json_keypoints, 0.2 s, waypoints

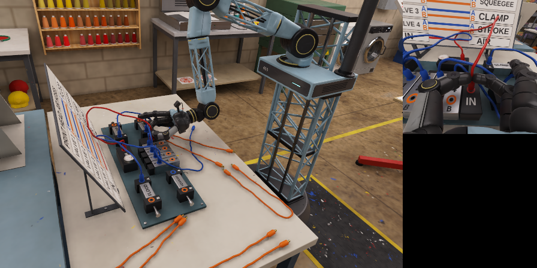R 797 -22 92, 97 -4 -23, -4 -100 2, 0, tips 0 -8 158, 30 95 177, 0 15 161, -30 124 157. Base. Camera 1157 931 746, -46 -71 -54, -87 49 8
{"arm": {"points": [679.9, -16.9, 119.1, 797.1, -11.5, 91.9, 796.4, -31.5, 92.2], "thumb": [0.0, -8.4, 158.1], "index": [30.3, 94.9, 176.5], "middle": [0.0, 14.7, 160.7], "ring": [-30.3, 124.1, 157.3]}, "base": [0.0, 0.0, 0.000]}

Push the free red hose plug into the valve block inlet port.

{"arm": {"points": [678.7, -17.5, 116.4, 795.7, -12.0, 88.7, 795.0, -32.0, 89.0], "thumb": [0.0, -2.8, 154.6], "index": [30.3, 94.5, 176.7], "middle": [0.0, 4.9, 155.9], "ring": [-30.3, 126.5, 155.7]}, "base": [-0.1, 0.0, 0.000]}
